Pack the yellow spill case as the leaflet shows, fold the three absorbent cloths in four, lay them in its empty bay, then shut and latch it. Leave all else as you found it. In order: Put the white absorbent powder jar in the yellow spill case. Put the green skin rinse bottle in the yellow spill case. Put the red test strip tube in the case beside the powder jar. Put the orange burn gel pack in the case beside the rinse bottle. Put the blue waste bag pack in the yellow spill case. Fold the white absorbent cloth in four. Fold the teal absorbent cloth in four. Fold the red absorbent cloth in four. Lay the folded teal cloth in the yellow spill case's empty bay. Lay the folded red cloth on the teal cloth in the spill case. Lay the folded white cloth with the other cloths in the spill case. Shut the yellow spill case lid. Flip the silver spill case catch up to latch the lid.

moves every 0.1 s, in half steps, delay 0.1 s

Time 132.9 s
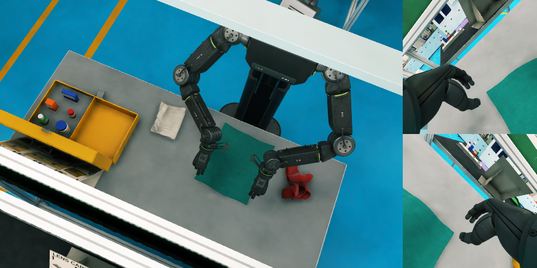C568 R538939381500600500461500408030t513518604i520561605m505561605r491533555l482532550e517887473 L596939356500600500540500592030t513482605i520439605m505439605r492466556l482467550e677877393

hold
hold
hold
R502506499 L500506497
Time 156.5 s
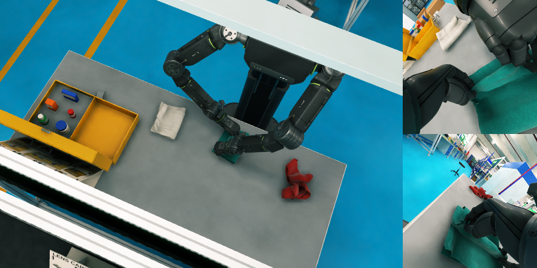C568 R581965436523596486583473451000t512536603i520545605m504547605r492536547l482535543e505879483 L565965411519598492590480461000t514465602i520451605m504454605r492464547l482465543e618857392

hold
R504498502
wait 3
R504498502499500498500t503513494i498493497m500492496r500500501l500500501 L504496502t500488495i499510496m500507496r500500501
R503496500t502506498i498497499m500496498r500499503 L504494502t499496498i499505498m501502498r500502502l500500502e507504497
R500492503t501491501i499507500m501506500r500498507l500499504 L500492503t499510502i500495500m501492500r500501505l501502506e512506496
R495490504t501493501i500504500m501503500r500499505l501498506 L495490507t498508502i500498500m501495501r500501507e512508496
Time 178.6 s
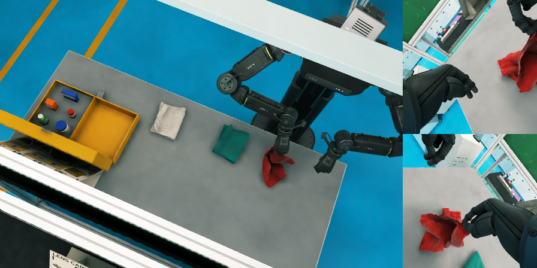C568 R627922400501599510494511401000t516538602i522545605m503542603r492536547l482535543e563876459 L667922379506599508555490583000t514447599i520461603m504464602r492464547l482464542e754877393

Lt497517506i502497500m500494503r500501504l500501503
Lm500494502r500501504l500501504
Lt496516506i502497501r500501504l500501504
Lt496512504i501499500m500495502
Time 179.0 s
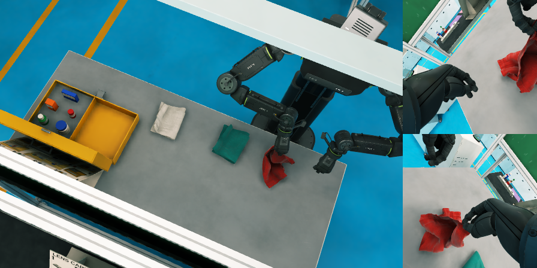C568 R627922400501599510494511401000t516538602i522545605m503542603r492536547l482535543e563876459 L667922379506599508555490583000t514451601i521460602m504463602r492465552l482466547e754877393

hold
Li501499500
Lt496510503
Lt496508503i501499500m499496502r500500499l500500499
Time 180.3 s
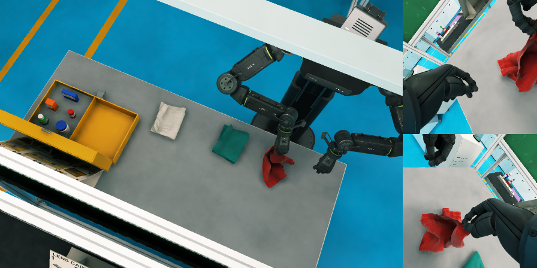C568 R627922400501599510494511401000t516538602i522545605m503542603r492536547l482535543e563876459 L667922379506599508555490583000t513453602i522459602m504463601r492466552l482467547e754877393

Lt496507502i501500500m500497502r500499500
Lr500499499l500500499
hold
L500500503503498500500t496508503i501501499m500495503
L500500500507496502500t496511504i502498500m500493503r500501501l500500501
L499502498515492503500t496519505i502490501m500486503r500500502l500500502
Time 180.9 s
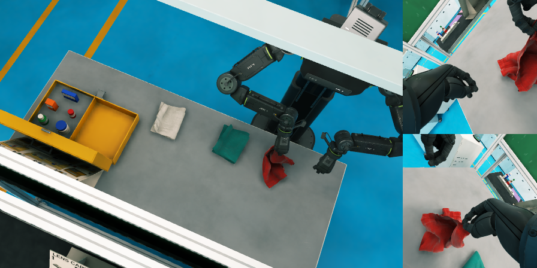C568 R627922400501599510494511401000t516538602i522545605m503542603r492536547l482535543e563876459 L667922379506599509555489583000t513454602i522460602m504463601r492465552l482467547e754877393

L497504497522488505500t496514504i503491501m500490503l500500503e499488486
L496508498528486506500t496515504i501491501m499487503r500500502l500500501e498482478
L495512497531484506500i500497501m500496501l500500501e497476474
L493518498531484506500t500507500i499498501m501495501e496482480
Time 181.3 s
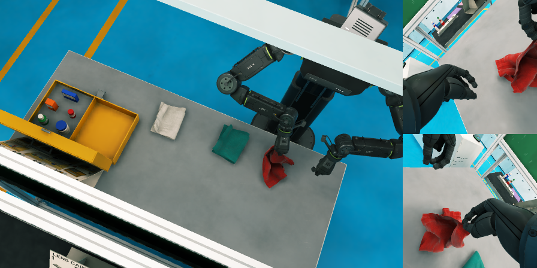C568 R627922400501599510494511401000t516538602i522545605m503542603r492536547l482535543e563876459 L667923379502598521550481584005t510468606i524450603m504451604r492466555l482467549e754876391

L492522499531482506500t501503500i499501501m501500501
L491528502531482506500t501505499i498497501m501496501
L490530503532482508500t501501499i498500501m501501500
L487536503531482506500t501505499i498495501m500496500
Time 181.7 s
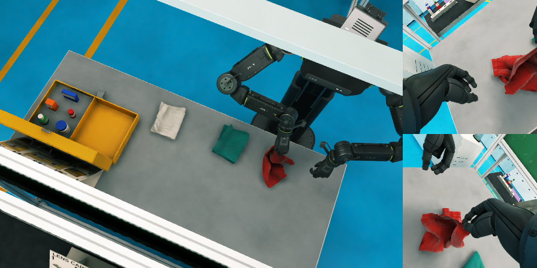C568 R627922400501599510494511401000t516538602i522545605m503542603r492536547l482535543e563876459 L665927379497593537543468584012t511473606i523449604m505448605r492466555l482467550e753874389

L487538503531480506500t501500499i499499500m500501500
L485542504531480506500t501505499i499495500m500495500
L485546507531480506500t501501499i499499500m500499500
L483548508531480506500t501506500i499494501m500494500
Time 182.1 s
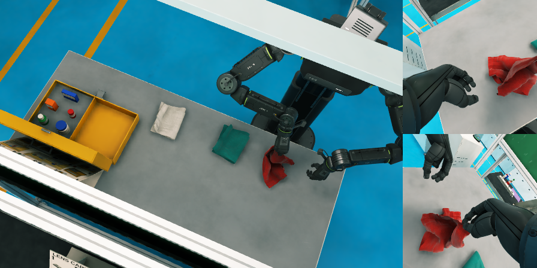C568 R627922400501599510494511401000t516538602i522545605m503542603r492536547l482535543e563876459 L663933380489585552536455582017t512475605i521445605m505446605r492466555l482467550e751877390

L482550507529480505500t501502500i499499501m500498500
L482550507529480505500t500507500i500494500m500493500
L482552509529480505500t500511500i500490500m500490500
L481558515529480505500t500510500
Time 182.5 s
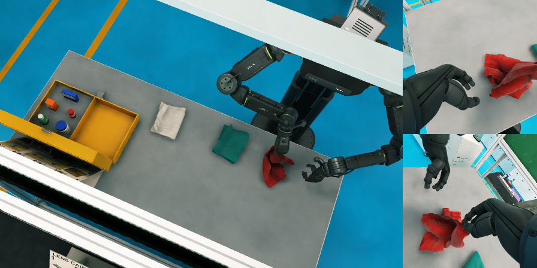C568 R627922400501599510494511401000t516538602i522545605m503542603r492536547l482535543e563876459 L660941381481575564529442576027t513481605i520441605m505440605r492466555l482467550e748881392

L479566519529478505500
L479572525527478504500
L478574530525480503500
L481564528520484502500
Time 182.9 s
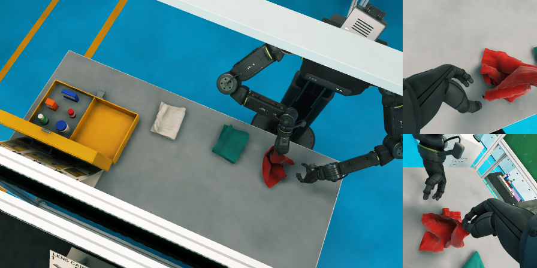C568 R627922400501599510494511401000t516538602i522545605m503542603r492536547l482535543e563876459 L656951384471563572522431569044t513489605i520433605m505433605r492466555l482467550e743885394

L486548524514488501500
L493528513
L496514508503496500500
hold
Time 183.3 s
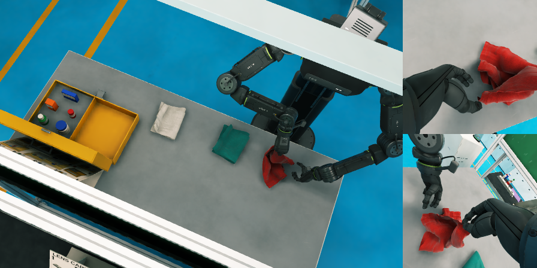C568 R627922400501599510494511401000t516538602i522545605m503542603r492536547l482535543e563876459 L654958388466557575518426565044t513489605i520432605m505433605r492466555l482467550e739890398

L500502503
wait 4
L501498502
L503498500
hold
hold
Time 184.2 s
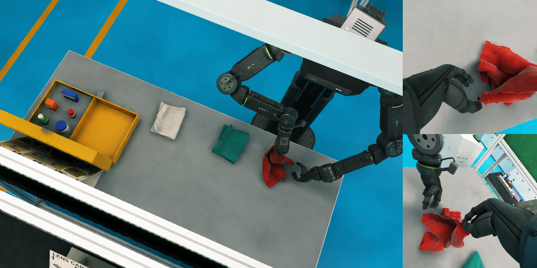C568 R627922400501599510494511401000t516538602i522545605m503542603r492536547l482535543e563876459 L654959388466557575518426565044t513489605i520432605m505433605r492466555l482467550e739890398

hold
L498500507
L494502512
L486504524
L481506534t500499500i500501500
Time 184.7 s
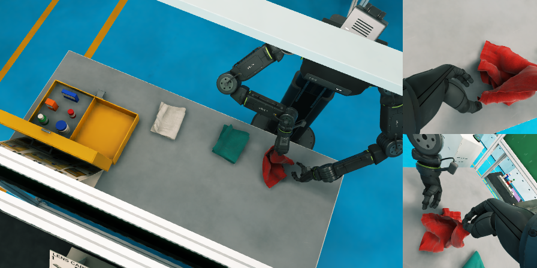C568 R627922400501599510494511401000t516538602i522545605m503542603r492536547l482535543e563876459 L653959388466557575518426565044t513489605i520432605m505433605r492466555l482467550e739890398

L476508540
L474508541e483510508
L478508536
L484506528
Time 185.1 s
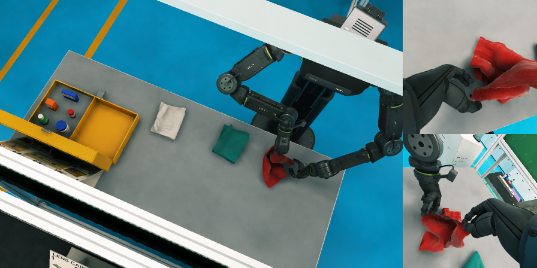C568 R627922400501599510494511401000t516538602i522545605m503542603r492536547l482535543e563876459 L650960393466557575518426565043t513488605i520433605m505433605r492466555l482467550e737892400

hold
hold
hold
L500498503t500497500i500503500m500502500
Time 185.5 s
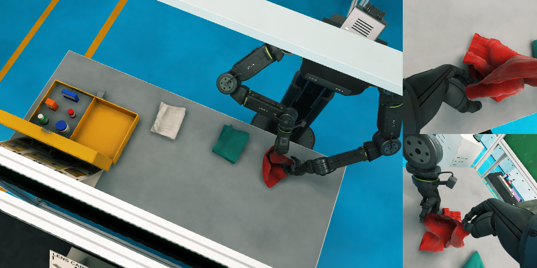C568 R627922400501599510494511401000t516538602i522545605m503542603r492536547l482535543e563876459 L648961397466557575518426565043t513488605i520433605m505433605r492466555l482467550e736893400

Lt500495500i500505500m500505500
Li500505500
Lt500496500i500504500m500505500
Lt500495500m500502500
Lt500499500
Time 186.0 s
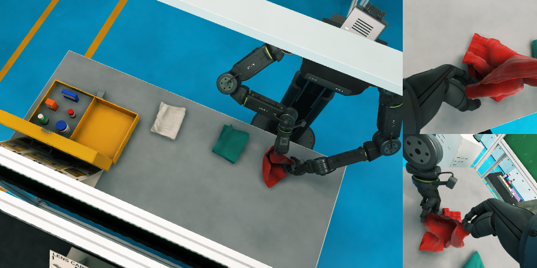C568 R627922400501599510494511401000t516538602i522545605m503542603r492536547l482535543e563876459 L648961397466557575518426565032t513483605i520439605m505438605r492466555l482467550e736893401

Lt500496499i500503499m500502499
Lt501490498i499507499m500506499r500500498l501500498
Lt500496500i500505500m500504500r499500500l501500500
Lt500498501m500503501
Lt499501500i500499500m500500501r500500501l500500501
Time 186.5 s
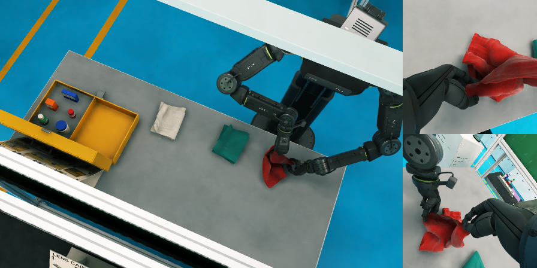C568 R627922400501599510494511401000t516538602i522545605m503542603r492536547l482535543e563876459 L648961397466557575518426565020t513476604i520445605m505443605r491466555l482467549e736893400

Lt500491498i499504499m500504499r500500499l500500499
Lt500497500i500503500m500504500r500500501l500500501
Lt500498501m500504501
Lt500500501i501502501m500504501r500500501l500500501
Lt500497500i500504500m500505500
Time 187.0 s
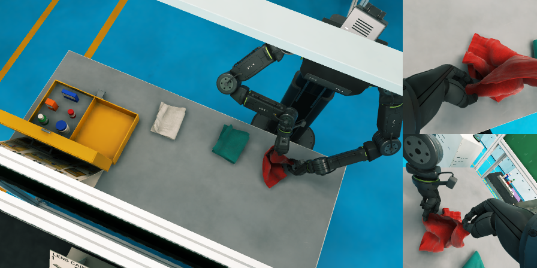C568 R627922400501599510494511401000t516538602i522545605m503542603r492536547l482535543e563876459 L648961397466557575518426565013t513472604i520447605m505447605r491466556l482467550e736893401

Lt500496500i500505500m500506499
Lt500496500i500505500m500506500
Lt500496500i500505500m500505500
Lt500496500i500505500m500505500
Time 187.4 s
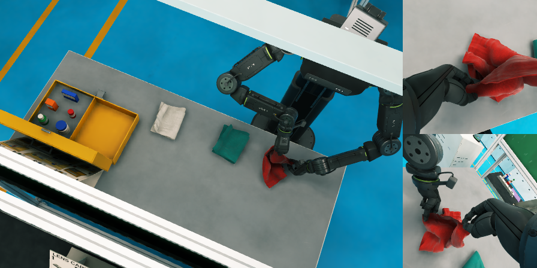C568 R627922400501599510494511401000t516538602i522545605m503542603r492536547l482535543e563876459 L648961397466557575518426565004t513469604i520452605m505453605r492466556l482467550e736893401

Lt500496500i500505500m500505500
Lt500496500i500505499m500505500
Lt500495500i500506499m500506500
Lt500493499m500505499
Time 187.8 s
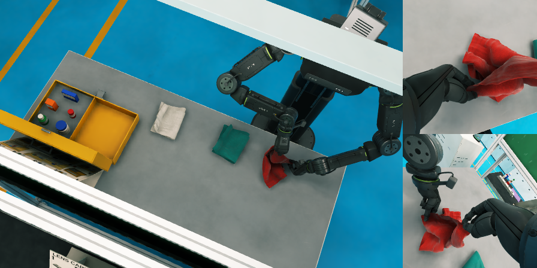C568 R627922400501599510494511401000t516538602i522545605m503542603r492536547l482535543e563876459 L648961397466557575518426565000t513467605i521457606m505457606r492466556l482467550e736893401

Lt500492497i499502499m500504497
Lt501483494i497506498m499509495r500500498l500500498
Lt502475490i496510496m498512493l501500498
Lt503474489i496511495m498514492r500500497
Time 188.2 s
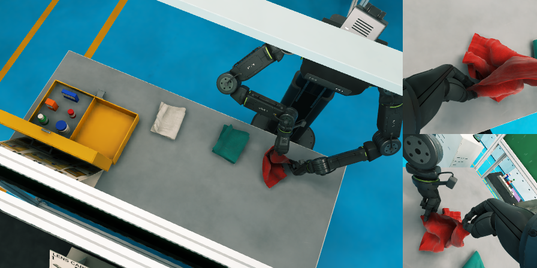C568 R627922400501599510494511401000t516538602i522545605m503542603r492536547l482535543e563876459 L648961397466557575518426565000t512467605i521459605m506458607r492466555l482467549e736893401

Ll501499498
Lt503474489r500500498l501500498
Lr500500498
Lr500500498l500500498
Lr500500498l500500498
Lr500500498
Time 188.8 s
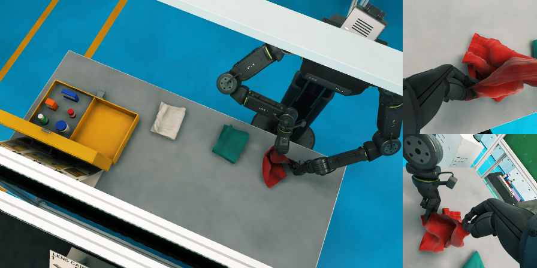C568 R627922400501599510494511401000t516538602i522545605m503542603r492536547l482535543e563876459 L648961397466557575518426565000t512465605i522460605m505458607r492466551l483467546e736893401

Lr500500498l500500498
L501498502r500500498
R501498502 L507494499r500499498l500499499
R503496500e498494491 L513486494497502500500l500499499
R504492499503500500500e494482479 L526470487492506499500
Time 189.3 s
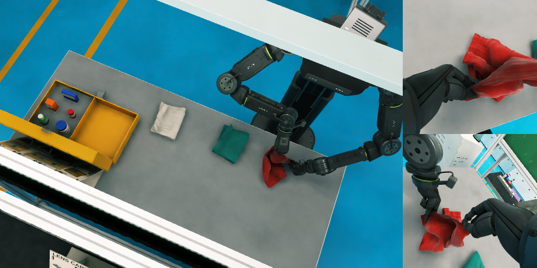C568 R627922400501599510494511401000t516538602i522545605m503542603r492536547l482535543e563876459 L648960397466557575518426565000t512465605i522460605m505458607r492466548l482466544e736892400

R504488499506500498500e489468468 L535456480489508499500r500499499l500499499
R505484496509502498500e487458459 L540444476486510499500
R505480496510502497500e486452454 L541436475486510499500
R503474497510504497500e488450456 L538428477487510497500r499499499
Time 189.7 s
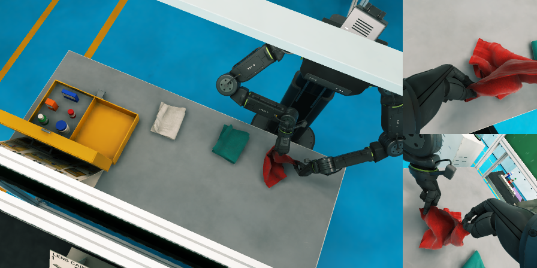C568 R627921399502599513494513401000t516538602i522545605m503542603r492536547l482535543e562872455 L653954393469562572520430568000t512465605i522460605m505458607r492465547l482465543e741889399

R504470499512504496500e489448458 L538422480486512496500
R504464502515506496500e489444458 L535416482486512496500
R503458503516506495500e490436456 L534408485486514496500
R503450503519508495500e490432456 L531400485485514494500
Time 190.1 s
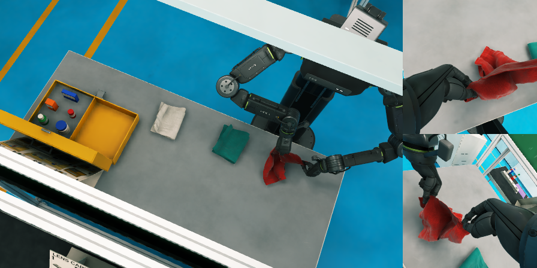C568 R628916399504598520492520402000t516538602i522545605m503542603r492536547l482535543e560864449 L659942390475568569523435572000t512465605i522460605m505458607r491464547l482465543e748884395

R504444505521508494500e491428461 L530396486485514494500e530444463
R505440506522508492500e494428464 L527392486485514494500e525430451
R505438506522508492500e495430468 L525392490487514493500e520418445
R506440508519508492500e496434473 L522394492489514493500e514414445
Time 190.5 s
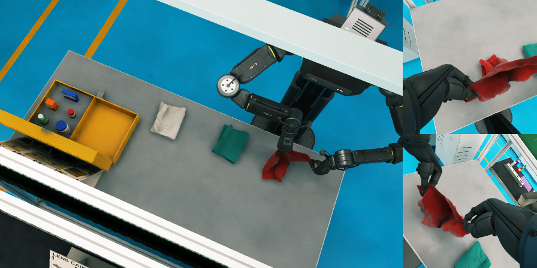C568 R629908400509595530488531406000t516538602i522545605m503542603r492536547l482535543e559854442 L664926387482574565527441576000t512464605i522460605m505458607r491464547l482465543e753875390

R505440509518508493500e497434477 L519396495491512492500e508414447
R506442511518508493500e498432481 L517398499492512493500e505414452
R506442513515510493500e497430484 L515400503492512493500e502416458
R508442517515510493500e498428488 L516402507492512493500e501416463
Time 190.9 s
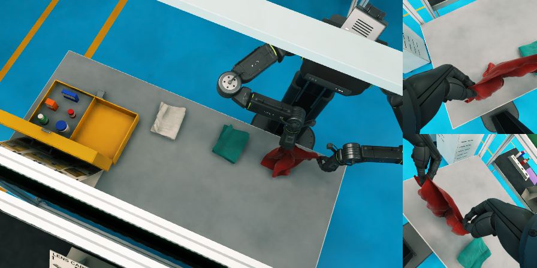C568 R630898401514591538486540410000t516538602i522545605m503542603r492536547l482535543e558843438 L667910386489578561529444577000t512464605i522460605m505458607r491464547l482465543e755862382

R508442519512510493500e498428491 L516404513494510492500e499418467
R509442521512508493500e501428494 L517404517494510492500e500416472
R510442522512508493500e500428497 L516404520494510492500e500412474
R512440524512508493500e501428502 L516406523494510492500e501412479
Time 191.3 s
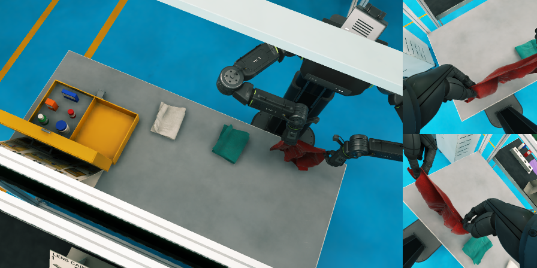C568 R631889404519588544483547413000t516538602i522545605m503542603r492536547l482535543e558832437 L670895387495581558532446578000t512464605i522460605m505458607r491464547l482465543e756849376

R512442524511508494500e503430503 L514408524495508494500e500416484
R509450524508508494500e502440506 L512424521498508494500e494430487
R508462519e502452506 L509440518e497442493
R504476515503504497500 L504464512500504497500e496462495
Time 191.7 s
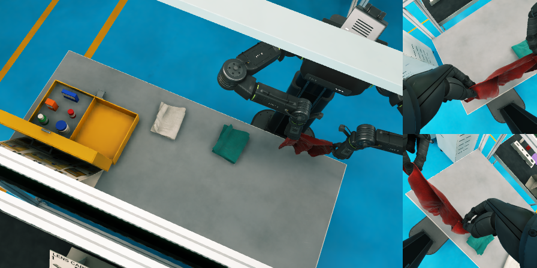C568 R633881407524585547481552417000t516538602i522545605m503542603r492536547l482535543e558821437 L672882390500583556533447578000t512464605i523460605m505458607r491464547l482465543e756836374

hold
Ri495488495
hold
hold
